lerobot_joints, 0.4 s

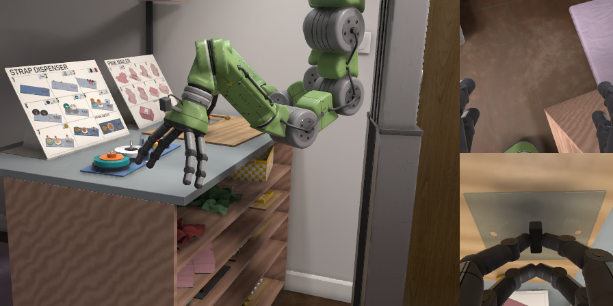R joints 29 -2 45 85 132 139 24, 514 -415 81, 33 -9 -94, 24 97 -1, 7, tips 19 -12 146, 18 12 146, -18 5 143, -18 -6 143. L joints 45 -11 65 77 130 135 -129, 425 541 133, 30 30 -91, 82 -57 8, 126, tips 18 74 147, 18 -74 147, -18 -74 147, -18 74 147. Torso joints 677. Base. Camera 182 1621 449, 10 -96 -24, -99 -11 3
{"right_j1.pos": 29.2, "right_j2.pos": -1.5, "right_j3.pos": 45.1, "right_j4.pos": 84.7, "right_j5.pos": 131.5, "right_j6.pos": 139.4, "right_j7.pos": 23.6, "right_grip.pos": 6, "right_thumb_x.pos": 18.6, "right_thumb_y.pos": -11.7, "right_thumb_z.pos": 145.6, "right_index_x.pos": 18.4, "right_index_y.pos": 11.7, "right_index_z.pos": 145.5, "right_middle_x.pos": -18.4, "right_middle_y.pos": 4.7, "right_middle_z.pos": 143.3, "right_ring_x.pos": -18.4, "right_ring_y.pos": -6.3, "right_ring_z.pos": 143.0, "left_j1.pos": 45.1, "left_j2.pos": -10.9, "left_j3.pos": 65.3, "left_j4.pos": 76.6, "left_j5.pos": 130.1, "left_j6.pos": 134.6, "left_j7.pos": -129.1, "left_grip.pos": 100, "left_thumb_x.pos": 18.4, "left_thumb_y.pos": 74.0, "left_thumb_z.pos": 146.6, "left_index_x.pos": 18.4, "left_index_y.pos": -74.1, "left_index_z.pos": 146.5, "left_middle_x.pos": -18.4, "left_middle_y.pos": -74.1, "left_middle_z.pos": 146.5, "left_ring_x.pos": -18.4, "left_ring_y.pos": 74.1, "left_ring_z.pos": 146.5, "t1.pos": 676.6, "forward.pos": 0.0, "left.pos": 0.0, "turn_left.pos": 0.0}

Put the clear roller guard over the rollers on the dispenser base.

{"right_j1.pos": 24.6, "right_j2.pos": -0.8, "right_j3.pos": 46.6, "right_j4.pos": 81.7, "right_j5.pos": 135.0, "right_j6.pos": 140.8, "right_j7.pos": 11.9, "right_grip.pos": 0, "right_thumb_x.pos": 18.6, "right_thumb_y.pos": 1.9, "right_thumb_z.pos": 138.9, "right_index_x.pos": 18.4, "right_index_y.pos": -9.2, "right_index_z.pos": 135.6, "right_middle_x.pos": -18.4, "right_middle_y.pos": -8.8, "right_middle_z.pos": 136.5, "right_ring_x.pos": -18.4, "right_ring_y.pos": 6.5, "right_ring_z.pos": 136.3, "left_j1.pos": 45.1, "left_j2.pos": -10.9, "left_j3.pos": 65.3, "left_j4.pos": 76.6, "left_j5.pos": 130.2, "left_j6.pos": 134.6, "left_j7.pos": -129.1, "left_grip.pos": 100, "left_thumb_x.pos": 18.4, "left_thumb_y.pos": 74.0, "left_thumb_z.pos": 146.6, "left_index_x.pos": 18.4, "left_index_y.pos": -74.1, "left_index_z.pos": 146.5, "left_middle_x.pos": -18.4, "left_middle_y.pos": -74.1, "left_middle_z.pos": 146.5, "left_ring_x.pos": -18.4, "left_ring_y.pos": 74.1, "left_ring_z.pos": 146.5, "t1.pos": 676.6, "forward.pos": 0.0, "left.pos": 0.0, "turn_left.pos": 0.0}
